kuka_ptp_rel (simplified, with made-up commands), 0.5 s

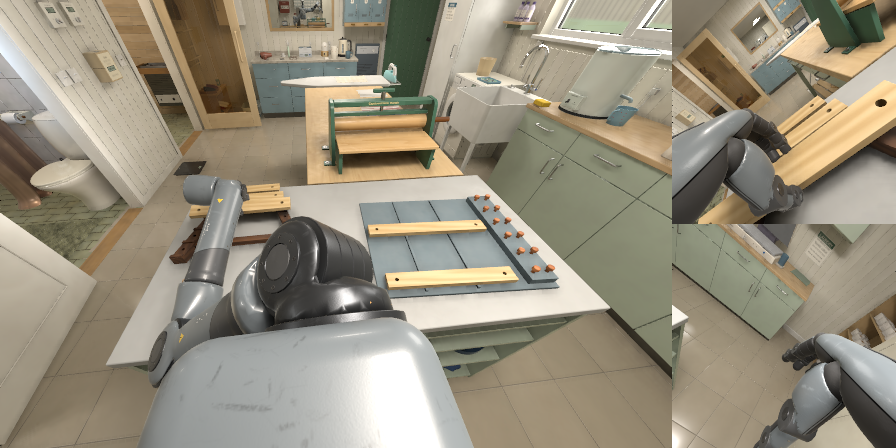R joints 80 53 -44 95 -116 94 -129, 586 -68 339, 0 0 -100, 100 0 0, 96, tips 17 -13 122, 29 106 123, 6 107 125, -18 107 121. L joints -50 0 84 110 44 -56 8, -191 706 94, 0 22 -98, 1 -98 -22, 40, tips 17 -18 124, 26 -75 125, 6 -75 125, -13 -42 56. Torso joints 709. Base. Head 83 45. Camera 60 82 587, 8 70 -70, 99 -12 0

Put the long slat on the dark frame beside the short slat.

L: PTP_REL {A1 0.71, A2 -1.54, A3 -0.63, A4 0.26, A5 -0.78, A6 1.21, A7 -0.55}
L: GRIP(25.1)
